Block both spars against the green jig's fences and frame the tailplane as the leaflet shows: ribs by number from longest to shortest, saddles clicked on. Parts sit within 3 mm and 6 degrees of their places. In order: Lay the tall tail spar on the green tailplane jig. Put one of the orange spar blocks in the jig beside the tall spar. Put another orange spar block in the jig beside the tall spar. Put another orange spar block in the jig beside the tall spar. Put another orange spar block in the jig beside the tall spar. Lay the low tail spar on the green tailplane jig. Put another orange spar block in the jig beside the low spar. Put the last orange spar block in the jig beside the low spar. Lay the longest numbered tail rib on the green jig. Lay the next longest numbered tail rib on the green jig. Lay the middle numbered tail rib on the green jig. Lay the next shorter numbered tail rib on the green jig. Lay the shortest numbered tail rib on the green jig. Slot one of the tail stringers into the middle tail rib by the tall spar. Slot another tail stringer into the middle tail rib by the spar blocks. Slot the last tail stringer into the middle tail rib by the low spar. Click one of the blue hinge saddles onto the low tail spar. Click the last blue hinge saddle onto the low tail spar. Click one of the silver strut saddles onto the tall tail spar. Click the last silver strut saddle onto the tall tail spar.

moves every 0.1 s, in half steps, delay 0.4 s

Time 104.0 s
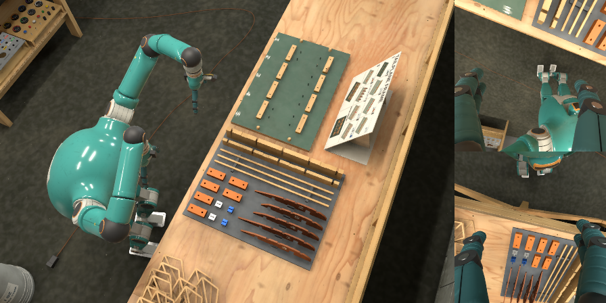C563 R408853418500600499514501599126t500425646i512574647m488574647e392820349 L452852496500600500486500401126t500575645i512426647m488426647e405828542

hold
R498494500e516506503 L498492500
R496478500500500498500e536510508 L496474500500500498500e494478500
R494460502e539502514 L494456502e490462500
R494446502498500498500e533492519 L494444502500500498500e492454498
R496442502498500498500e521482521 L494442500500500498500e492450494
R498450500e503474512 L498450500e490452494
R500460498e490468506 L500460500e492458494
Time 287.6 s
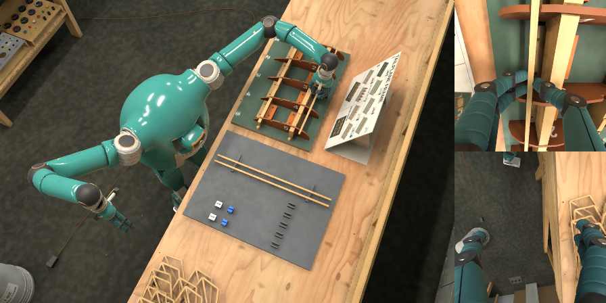C563 R378860370505600499584495447126t500425646i512574647m488574647e315835402 L579899526493600506410491542005t500512646i512489647m488489647e526839570

L498476498
L493470484498494500500t500501500e500490494
L483470467498484500500e502488490
L472476445500474500500e505488484
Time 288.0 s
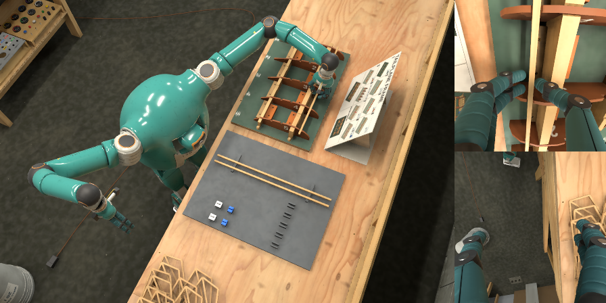C563 R378860370505600498584495447126t500425646i512574647m488574647e315835402 L580899526493600506410491542013t500515645i512485647m488485647e526839570

L465486430500468498500
L463492422500464498500
L461496422498464498500
L461500422498464498500
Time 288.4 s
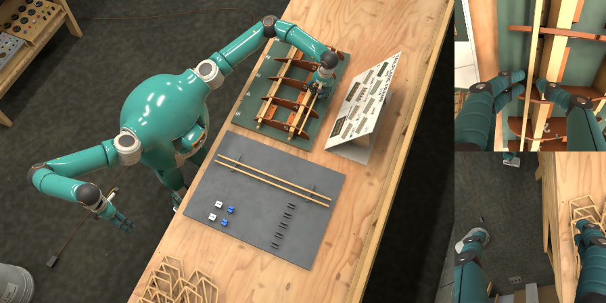C563 R378860370505600498584495447126t500425646i512574647m488574647e315835402 L577892521493600504406492534016t500517645i512484647m488484647e526837569

L461500422498464498500
L461500422500464498500
L461500420500462498500
L461500420500462498500
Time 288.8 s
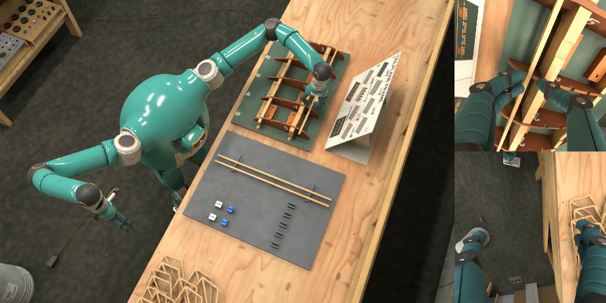C563 R378860370505600498584495447126t500425646i512574647m488574647e315835402 L569891504494600502401494509016t500517645i512484647m488484647e529836564

L461500422500464498500e512486450
L461500422498464496500
L461500422500462496500
L461502420500462498500
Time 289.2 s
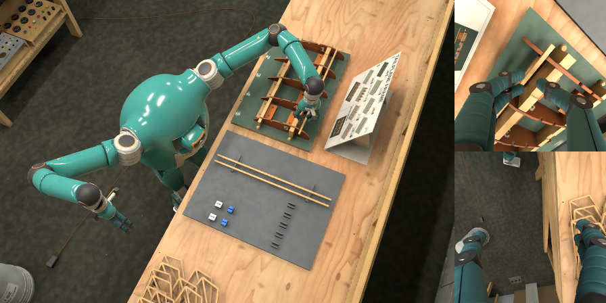C563 R378860370505600498584495447126t500425646i512574647m488574647e315835402 L561891487495600501402496481016t500517645i512484647m488484647e532835555

L461502420500464498500
L461504422500464498500
L461506422500464498500e499490428
L463510422500464498500e495490426
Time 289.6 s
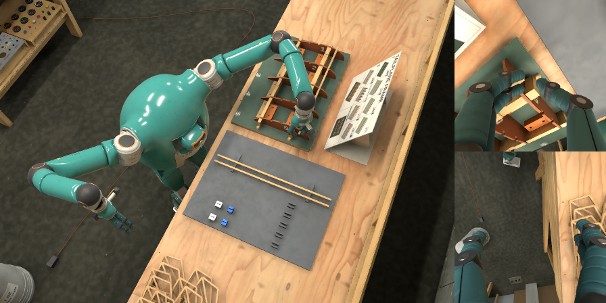C563 R378860370505600498584495447126t500425646i512574647m488574647e315835402 L553891469498600500411498455016t500517645i512484647m488484647e535832543

L463514424500464498500e493494424
L463520426502464498500e491500424
L465522430502468498500e489504427
L469524437500472498500e487506435
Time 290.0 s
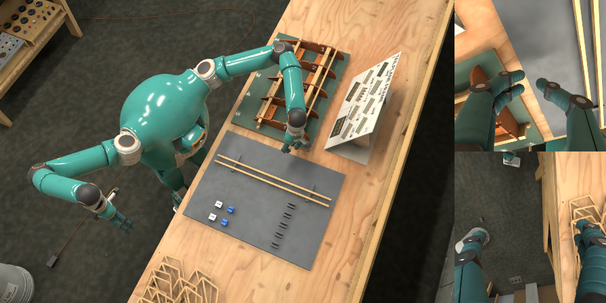C563 R378860370505600498584495447126t500425646i512574647m488574647e315835402 L546892454499600500424500435016t500517645i512484647m488484647e536831527

L472534445500474498500
L480540459500480500500
L487544473500488500500
L495536486500494500500
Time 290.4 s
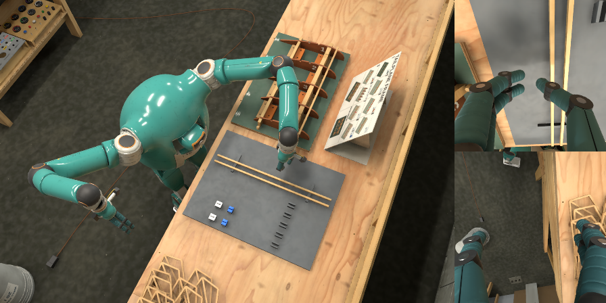C563 R378860369505600498584495447126t500425646i512574647m488574647e315835402 L537897436501600502446502416016t500517645i512484647m488484647e534830510

L498526496500498500500
L500514500
hold
hold
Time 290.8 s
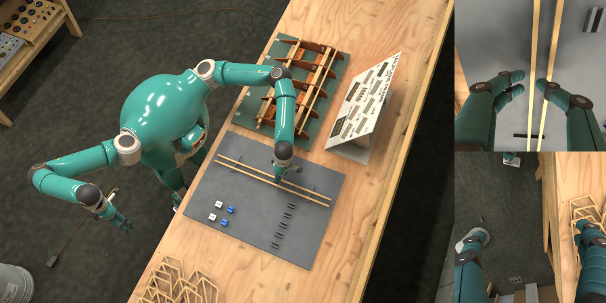C563 R378860369505600499585495447126t500425646i512574647m488574647e315835402 L533905428501600503457503410016t500517645i512484647m488484647e533834500

hold
L502510502498500500500
L502520502
L502520502
L500514502
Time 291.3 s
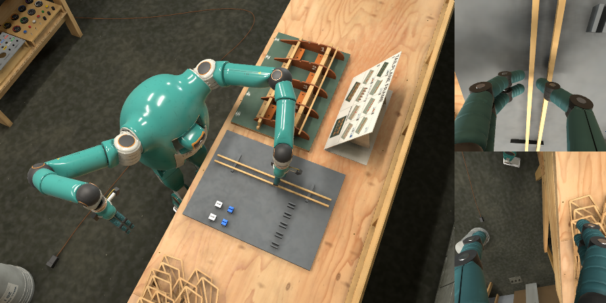C563 R378860370505600498584495447126t500425646i512574647m488574647e315835402 L533908428501600503458503409016t500517645i512484647m488484647e533836499

L500508502
hold
hold
Lt500496500i500505500m500505500
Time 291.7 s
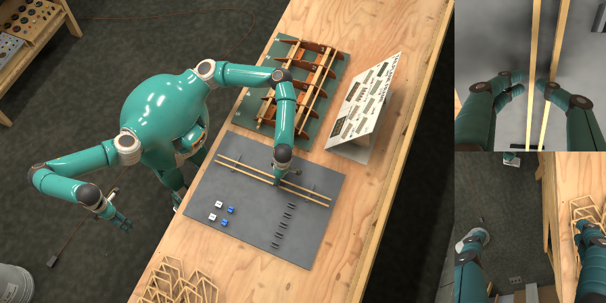C563 R378860370505600498584495447126t500425646i512574647m488574647e315835402 L533911428501600502458502409016t500517645i512484647m488484647e533837500

Li500506500
Lt500496500i500506500m500506500
Lt500495500i500506499m500506499
Li500506499m500506499
Lt500499499i500502499m500501499
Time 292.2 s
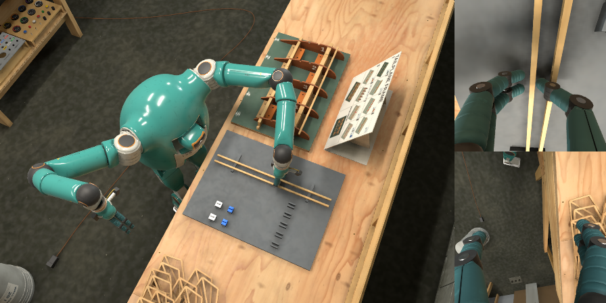C563 R378860370505600498584495447126t500425646i512574647m488574647e315835402 L533912428501600502458502409014t500516645i512485647m488485647e534837500

Lt500493496i500506497m500506497
Lt500485493i500511495m500511495
Lt500481490i500514493m500514493
Lt500482491m500514494
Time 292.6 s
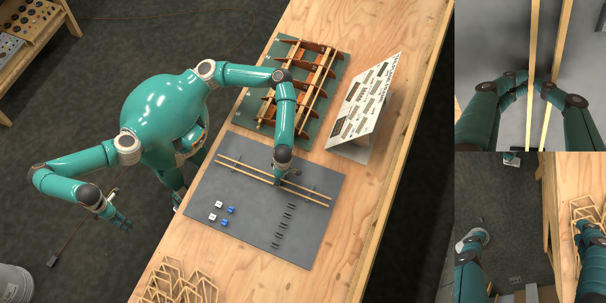C563 R378860370505600498584495447126t500425646i512574647m488574647e315835402 L533912428501600502458502409005t500513646i512491647m488491647e534837500

hold
Li500514494
hold
L500492500
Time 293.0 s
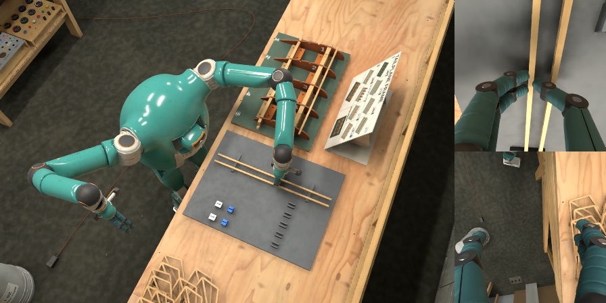C563 R378860370505600498584495447126t500425646i512574647m488574647e315835402 L533912428501600502458502409003t500511645i512491646m488491646e534837500

L500482500
L502466504
L503454512500504500500
L509444534500514500500
L514442557500524500500
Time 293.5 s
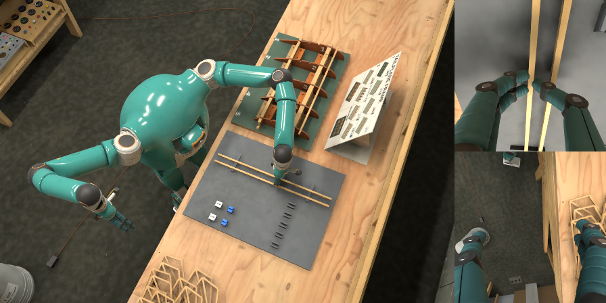C563 R378860370505600498584495447126t500425646i512574647m488574647e315835402 L533911428501600502458502409002t500511644i512491646m488491646e534837500

L517450573502530500500e507472572
L519460581502536500500e507478580
L520474585502538502500e506488586
L522482585502536502500e506502586
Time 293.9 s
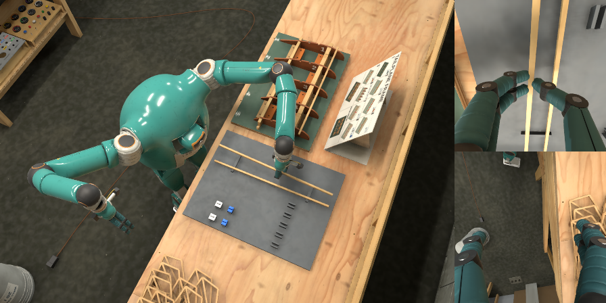C563 R378860369505600499584495447126t500425646i512574647m488574647e315835402 L534902432501600502454502411002t500511644i512491646m488491646e534833505

L522486587502536500500e502506586
L522490587502536500500e496504586
L522494587502536502500e492506584
L522496587502538502500e488508584
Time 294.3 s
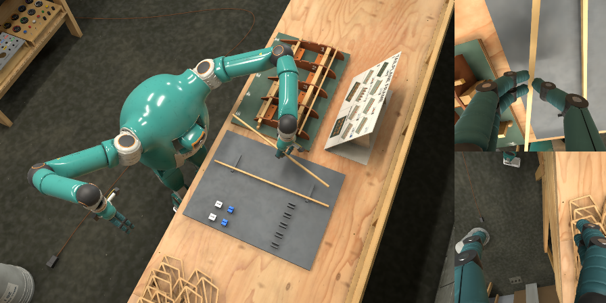C563 R378860370505600499584495447126t500425646i512574647m488574647e315835402 L538893449501600502433502426002t500511644i512491646m488491646e535829522

L522500587502538500500e485510581
L522498587500536500500
L520498587500536500500
L520500587502538500500
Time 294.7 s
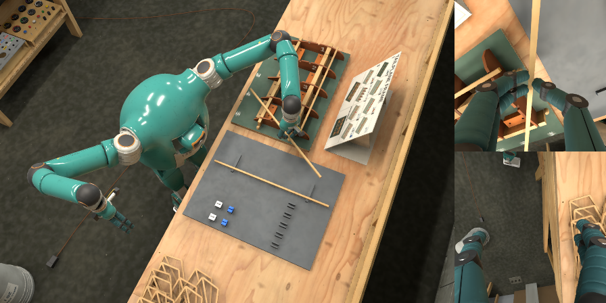C563 R378860370505600499585495447126t500425646i512574647m488574647e315834402 L543890471501600502413502450002t500511644i512491646m488491646e535830541

L522500585502538500500
L522500587502536500500
L522500587502536500500
L522500587502538500500
